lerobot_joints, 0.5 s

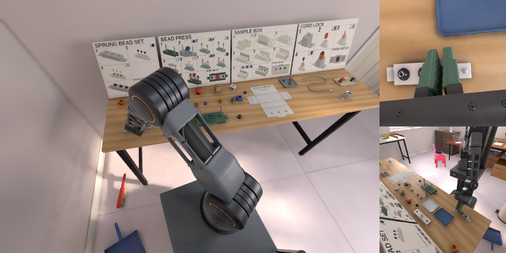R joints -29 41 110 -112 26 -40, 564 197 50, 70 -7 -71, -9 -100 1, 6. Torso joints 485. Camera 8 141 703, 54 -20 -81, -35 -94 0
{"j1.pos": -29.4, "j2.pos": 41.1, "j3.pos": 110.0, "j4.pos": -112.0, "j5.pos": 25.6, "j6.pos": -40.1, "grip.pos": 7, "t1.pos": 485.2}

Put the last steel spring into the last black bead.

{"j1.pos": -31.5, "j2.pos": 43.0, "j3.pos": 113.9, "j4.pos": -127.4, "j5.pos": 37.9, "j6.pos": -22.8, "grip.pos": 5, "t1.pos": 485.2}
